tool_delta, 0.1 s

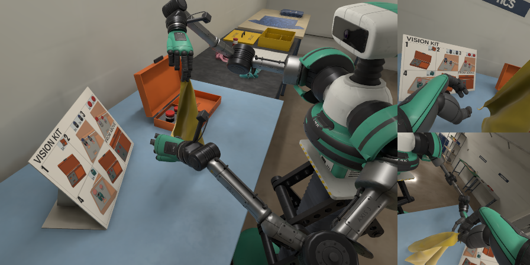R -21 330 772, 4 99 -15, 22 -16 -96, 0, tips 14 39 125, 21 51 125, 7 49 126, -10 43 56, -22 42 51. L -63 509 670, -1 58 82, 99 9 -5, 28, tips 15 -25 124, 24 -68 125, 6 -68 125, -10 -40 66, -21 -39 60. Base. Camera 1555, 4 57 82, 100 -6 0

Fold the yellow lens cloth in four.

R500500500500500500501t504531486i499487494m498486492r500500500l500500500 L500500500500500500501t500500500i500500500m500500500r500500500l499500500 B500500500
